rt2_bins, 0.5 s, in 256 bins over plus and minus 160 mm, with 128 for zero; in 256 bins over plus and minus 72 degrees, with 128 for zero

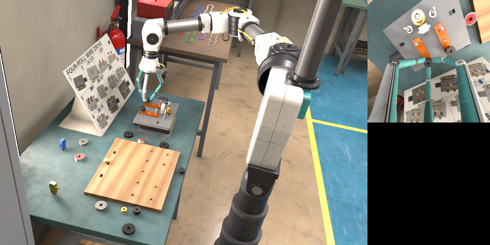R 523 -371 100, 0 0 -100, 81 59 1, 19, tips 0 -16 199, 13 8 199, -14 7 199. Camera 86 879 918, 17 -80 -57, -95 -29 12

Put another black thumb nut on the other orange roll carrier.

0 129 128 129 128 128 166 223 128 113 132 143 139 134 114 140 134
